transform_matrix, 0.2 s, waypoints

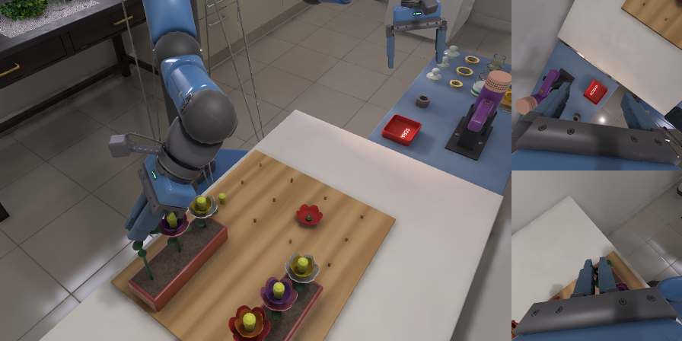R 439 -654 210, -30 -54 -79, -87 49 0, 13. L 631 42 254, 29 -10 -95, -89 -40 -23, 94. Base. Camera 807 -846 711, -41 58 -71, 81 58 0
right matrix: -0.384 -0.874 -0.298 0.439 -0.687 0.486 -0.541 -0.654 0.618 -0.003 -0.786 0.210; gripper: 0.013
left matrix: 0.362 -0.887 0.287 0.631 -0.910 -0.403 -0.098 0.042 0.202 -0.226 -0.953 0.254; gripper: 0.094
base: 0.000 0.000 0.000

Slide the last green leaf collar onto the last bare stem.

right matrix: -0.401 -0.861 -0.313 0.433 -0.676 0.509 -0.533 -0.662 0.618 -0.002 -0.786 0.207; gripper: 0.010
left matrix: 0.362 -0.887 0.286 0.632 -0.910 -0.403 -0.098 0.042 0.202 -0.225 -0.953 0.253
